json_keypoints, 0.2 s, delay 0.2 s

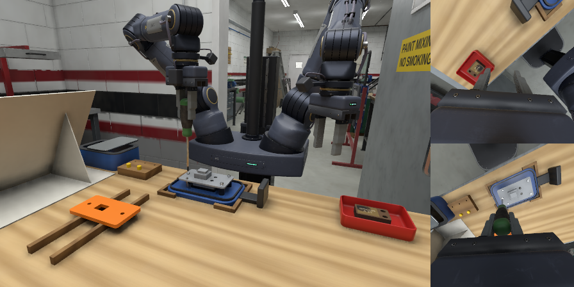R 428 -57 1094, 1 -1 -100, 30 95 -1, 29. L 367 291 1033, 0 0 -100, -77 -64 0, 52. Base. Camera 982 274 1198, -88 -39 -28, -41 91 1
{"right": {"points": [427.1, -56.0, 1213.8, 420.8, -80.4, 1093.9, 435.6, -33.9, 1093.6]}, "left": {"points": [366.3, 291.0, 1152.5, 339.2, 267.7, 1032.5, 394.3, 313.9, 1032.6]}, "base": [0.0, 0.0, 0.000]}

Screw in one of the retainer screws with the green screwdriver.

{"right": {"points": [427.4, -56.7, 1203.9, 425.9, -67.1, 1083.9, 430.8, -47.7, 1083.9]}, "left": {"points": [366.3, 290.9, 1152.6, 339.2, 267.6, 1032.5, 394.3, 313.8, 1032.7]}, "base": [-0.1, 0.0, 0.000]}
